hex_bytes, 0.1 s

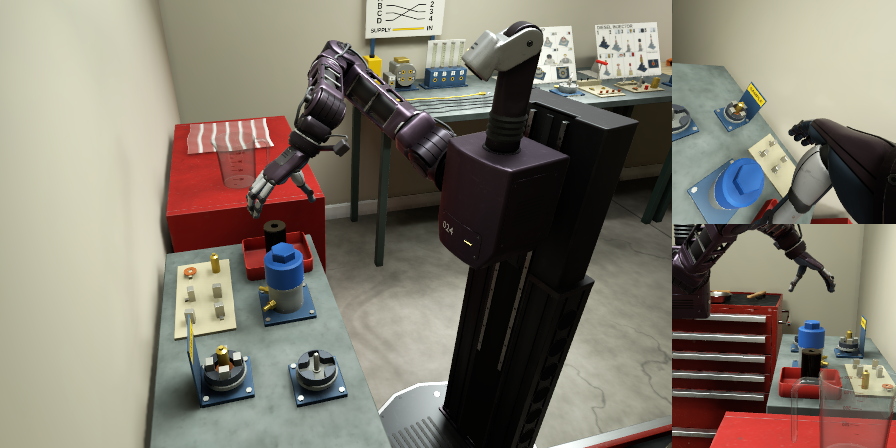R -100 455 793, -1 100 0, -87 -1 -50, 81, tips 13 -20 97, 18 99 98, 4 100 99, -10 100 96, -24 97 79. Base. Camera 703, 0 53 85, 100 0 0

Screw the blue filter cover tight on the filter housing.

8008008007FA8007F2000800800800800800800800800800800800800800800800800800800
